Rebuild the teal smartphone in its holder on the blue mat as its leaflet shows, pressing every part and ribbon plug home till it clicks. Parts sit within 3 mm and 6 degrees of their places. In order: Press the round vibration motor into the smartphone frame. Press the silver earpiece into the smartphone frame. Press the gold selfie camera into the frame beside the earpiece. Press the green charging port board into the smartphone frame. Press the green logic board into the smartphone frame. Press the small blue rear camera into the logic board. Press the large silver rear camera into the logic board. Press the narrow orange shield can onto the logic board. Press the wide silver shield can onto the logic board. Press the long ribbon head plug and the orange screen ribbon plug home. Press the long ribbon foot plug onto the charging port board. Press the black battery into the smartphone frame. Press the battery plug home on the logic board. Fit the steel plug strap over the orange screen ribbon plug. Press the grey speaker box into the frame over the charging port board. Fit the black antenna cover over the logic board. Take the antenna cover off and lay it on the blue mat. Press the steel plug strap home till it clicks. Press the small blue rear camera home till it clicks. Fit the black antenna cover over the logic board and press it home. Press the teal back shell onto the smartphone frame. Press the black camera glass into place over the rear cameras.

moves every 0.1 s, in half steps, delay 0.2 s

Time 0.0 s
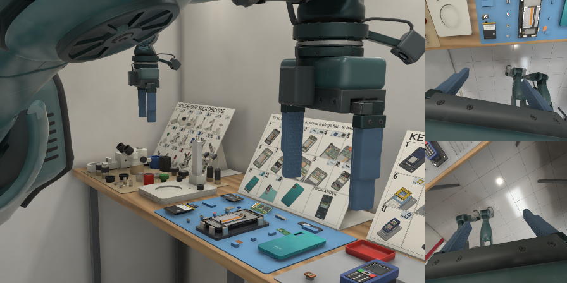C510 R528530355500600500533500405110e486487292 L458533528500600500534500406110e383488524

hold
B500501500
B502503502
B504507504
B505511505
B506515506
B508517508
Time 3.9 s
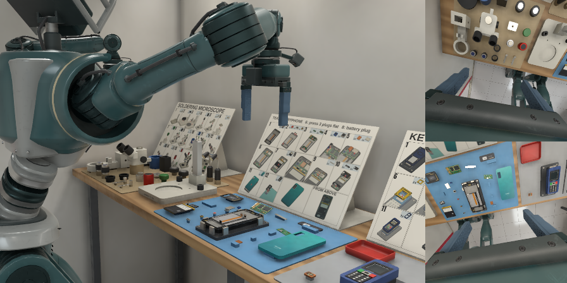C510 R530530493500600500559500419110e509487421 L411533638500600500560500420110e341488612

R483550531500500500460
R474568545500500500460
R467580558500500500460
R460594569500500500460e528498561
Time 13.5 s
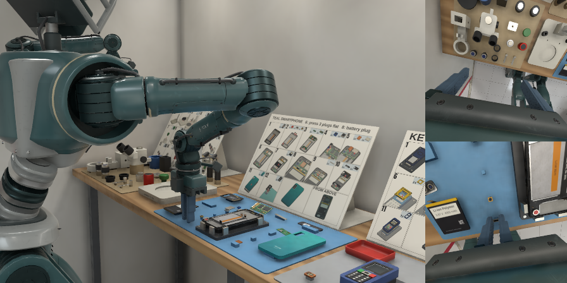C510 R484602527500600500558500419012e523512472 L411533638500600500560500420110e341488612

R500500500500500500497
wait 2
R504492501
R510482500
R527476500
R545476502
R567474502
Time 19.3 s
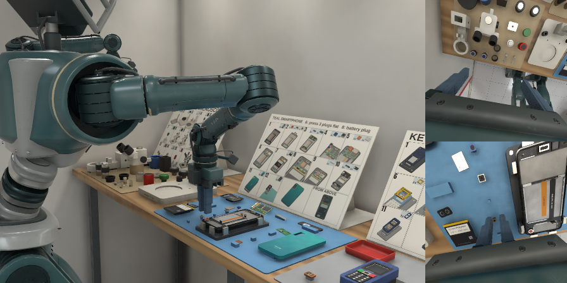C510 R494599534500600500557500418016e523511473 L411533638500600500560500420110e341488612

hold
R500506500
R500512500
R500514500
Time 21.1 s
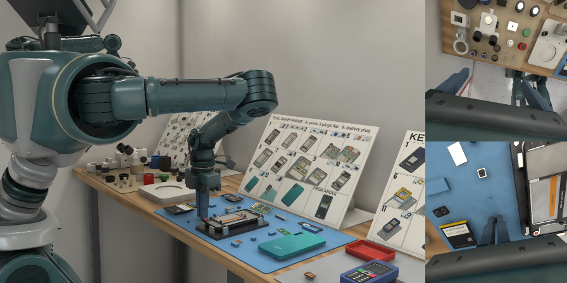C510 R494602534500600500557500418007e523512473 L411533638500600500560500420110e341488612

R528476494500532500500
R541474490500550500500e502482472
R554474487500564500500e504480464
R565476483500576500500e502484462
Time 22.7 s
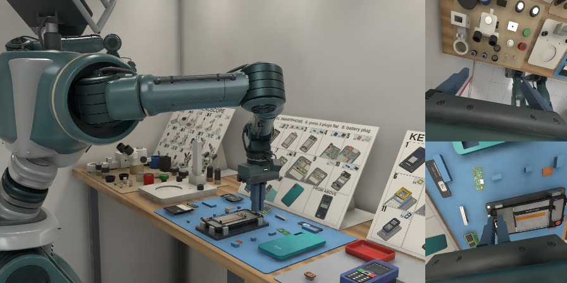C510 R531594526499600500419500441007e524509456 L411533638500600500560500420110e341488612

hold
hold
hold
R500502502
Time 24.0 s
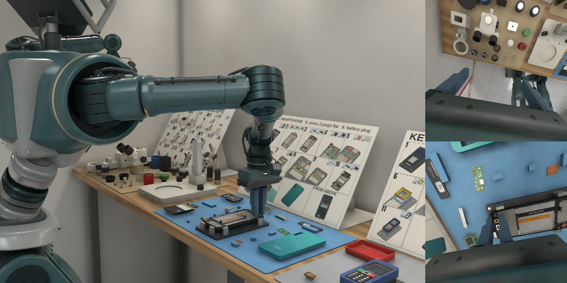C510 R532597526500600500419500442013e524510457 L411533638500600500560500420110e341488612

R496492501
R494496501500500500487
R496498501503500495500
R495500503506500489500
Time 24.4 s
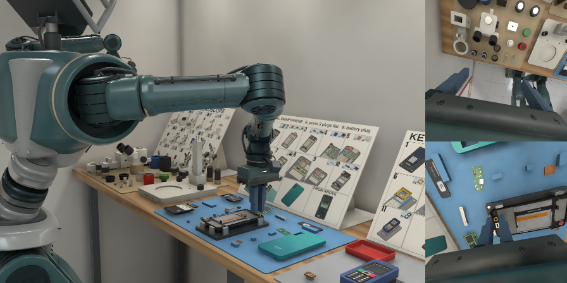C510 R531595526500600500419500442011e524509457 L411533638500600500560500420110e341488612

R496504501
R498506502502500498500
R500512500
R500518500
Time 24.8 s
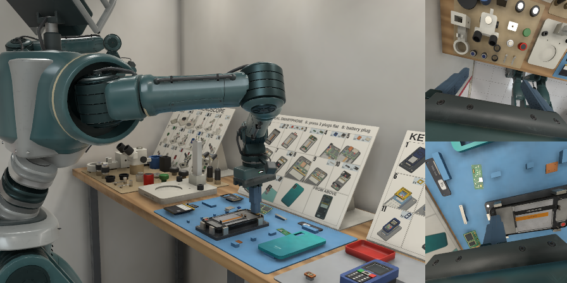C510 R530596526505600503419506442000e524509455 L411533638500600500560500420110e341488612

R500522500
R500530500
hold
hold
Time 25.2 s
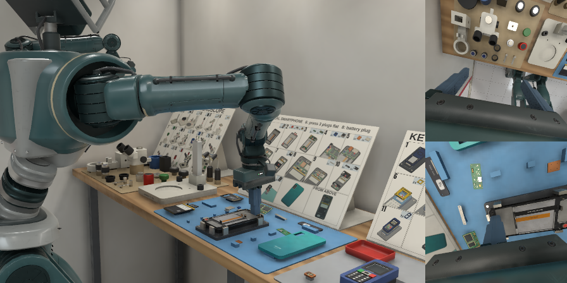C510 R530597527506600504419507442000e524510456 L411533637500600500560500420110e341488612

R500530498
hold
R500526500
R500508500
R502488498500496502500
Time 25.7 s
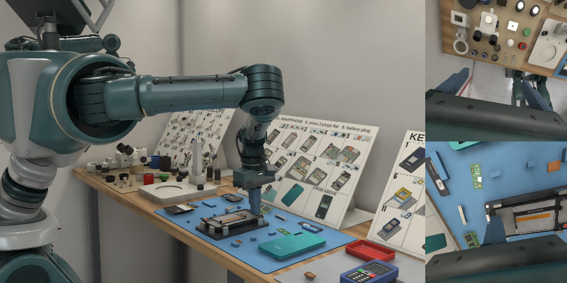C510 R530597527506600504419507442000e524510456 L411533637500600500560500420110e341488612

R508470493500480502500
R515460487500460500517
R525474477498440502500
R531492472495424503500e497498475
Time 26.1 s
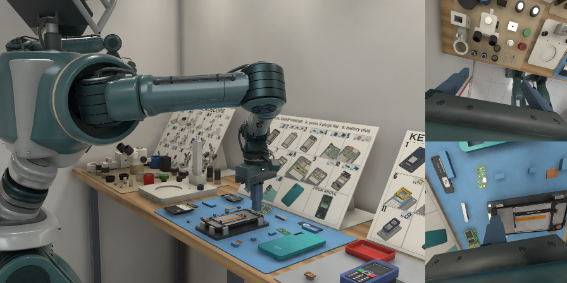C510 R532591525504600504429506430004e524508452 L411533638500600500560500420110e341488612

R535508469496412501500e498502481
R538522465496406501500
R536536465496408501500
R533542470496416501500
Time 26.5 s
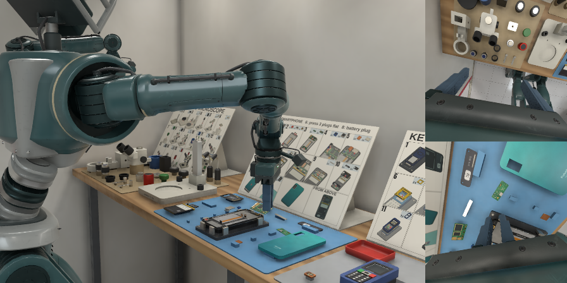C510 R540592518501600503485503401017e523509448 L411533638500600500560500420110e341488612

R527534477496432499500
R520524482498448500500
R510512490500472500500
hold
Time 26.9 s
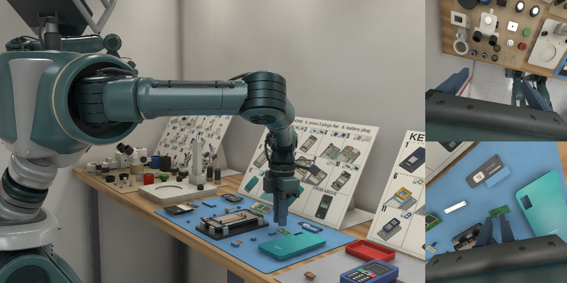C510 R545599513500600500533500406017e523513447 L411533638500600500560500420110e341488612

hold
R502510500
R502518502498498498500
R502518502
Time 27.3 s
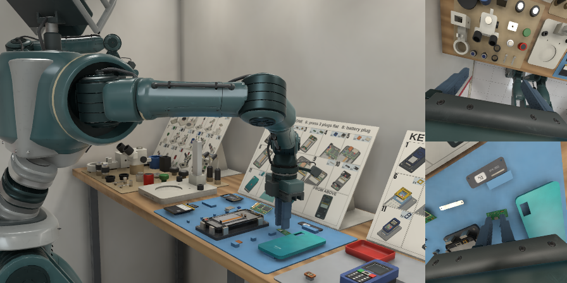C510 R546601513500600500540501408017e523514447 L411533638500600500560500420110e341488612

R500512500500500500500
hold
hold
R498504500500500502490
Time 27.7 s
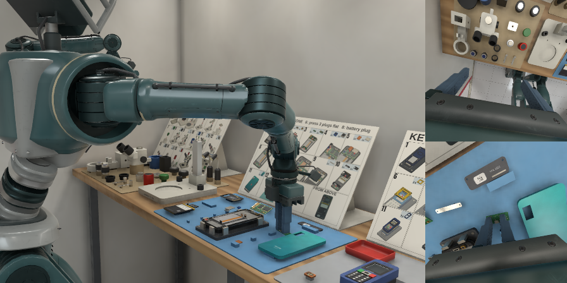C510 R546603513500600500541500409017e524515448 L411533638500600500560500420110e341488612

hold
hold
hold
hold
R500504500500500500497
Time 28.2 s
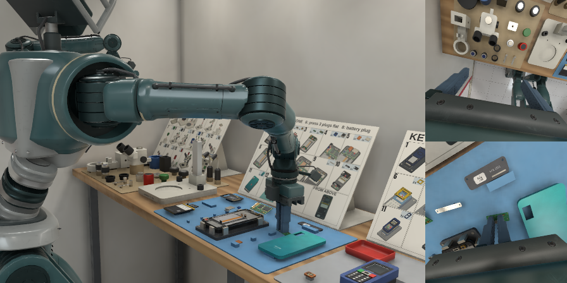C510 R546603513500600500541500409008e524516448 L411533638500600500560500420110e341488612

hold
hold
R500504500500500500509
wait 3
R498500498
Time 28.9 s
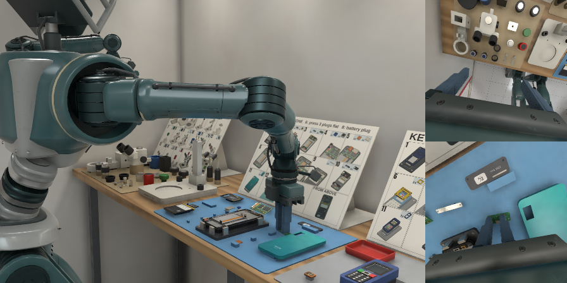C510 R546603513500600500541500409016e524516448 L411533638500600500560500420110e341488612

R498490498
R500480500
R500476502
R500482500
hold
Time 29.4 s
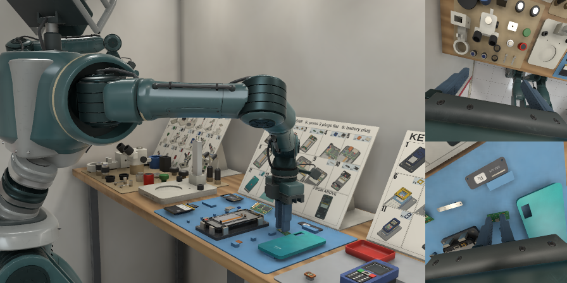C510 R546601513500600500541500409017e523514447 L411533638500600500560500420110e341488612

hold
hold
R500504500
R500508502
R502508502500502500500
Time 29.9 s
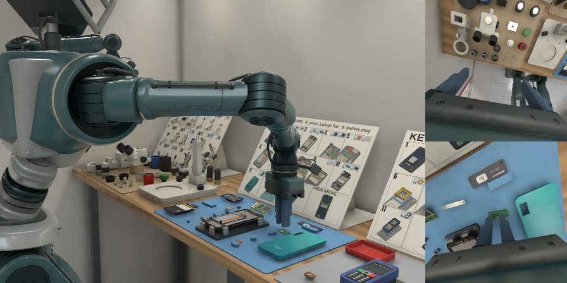C510 R546599513500600500541500409017e523514447 L411533638500600500560500420110e341488612

R502508500
Re501494506
hold
hold
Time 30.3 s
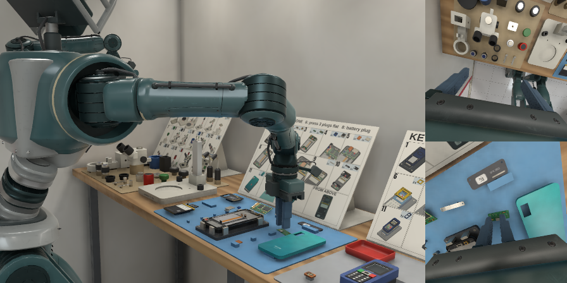C510 R546601513500600500540500408017e523514448 L411533638500600500560500420110e341488612

hold
R500504498500502500500
R501508496500504500500
R501510496
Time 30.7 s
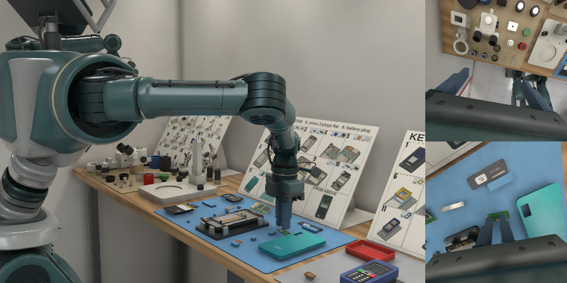C510 R547601513500600500540500408017e524514448 L411533638500600500560500420110e341488612

R500512498
R500510500
R500508500
R500506500
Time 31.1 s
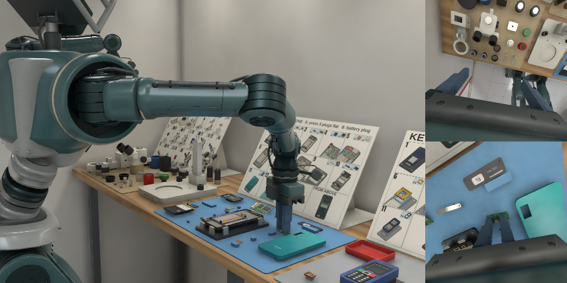C510 R547603512500600500539500408017e524515448 L411533638500600500560500420110e341488612

hold
R500506500500500502490
hold
hold
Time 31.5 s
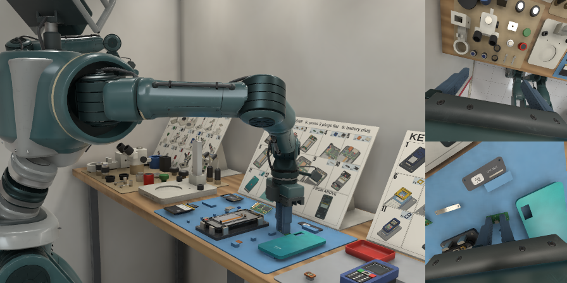C510 R547603512500600500539500408017e524515448 L411533638500600500560500420110e341488612

hold
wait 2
R492486500
R482466500502498500500
R461454500502494498500
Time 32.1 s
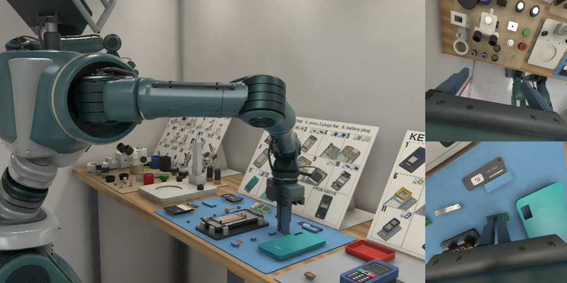C510 R546603512500600499539500408008e523514448 L411533638500600500560500420110e341488612

R437458497500490500500
R411468495500486500500
R391474495500484500500
R382480495500484500500e496484491
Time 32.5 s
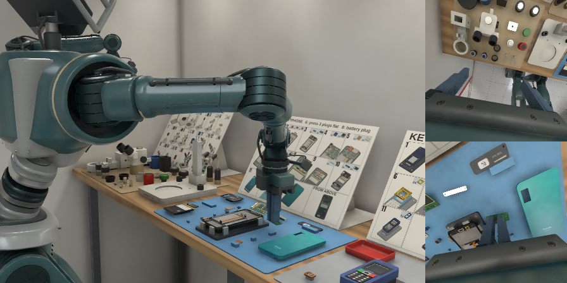C510 R538595512500600500543500409008e523511443 L411533638500600500560500420110e341488612

R384486495500484500500e498486498
R401494495500484502500e501494506
R423502496500488502500e503498515
R453510498500494502500e503502513
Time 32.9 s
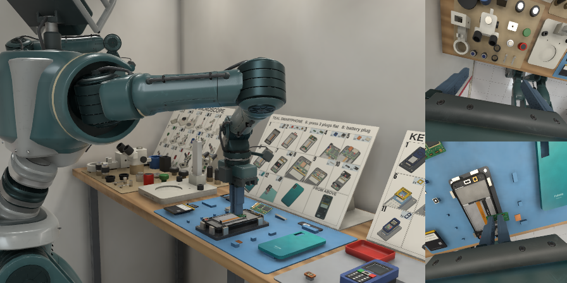C510 R510591510500600500555500416008e522507441 L411533638500600500560500420110e341488612

R474516498
R490520500500498500500
R498522502500498500500
R500520500
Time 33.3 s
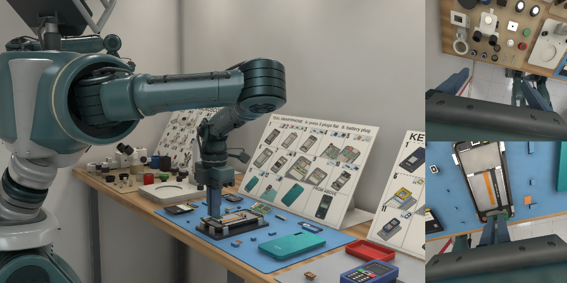C510 R501593509500600500558500419008e522508443 L411533638500600500560500420110e341488612

R502512500
R502506500
hold
hold
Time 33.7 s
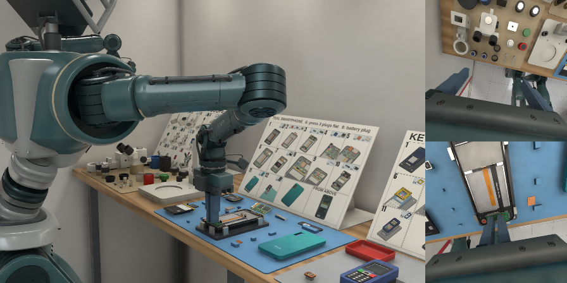C510 R501597509500600499559500419008e523510444 L411533638500600500560500420110e341488612

hold
R500500500500500500505
hold
hold
hold
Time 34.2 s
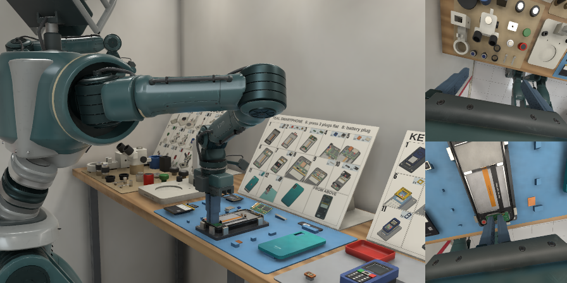C510 R501597509500600499559500419009e523510444 L411533638500600500560500420110e341488612

R500498500
R500492500
R500490500
R500494500
hold
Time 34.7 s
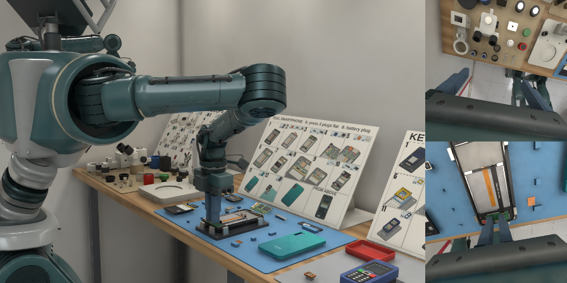C510 R501596509500600499559500419013e523509444 L411533638500600500560500420110e341488612

R500502500
R500506500
R500510500
R500514500
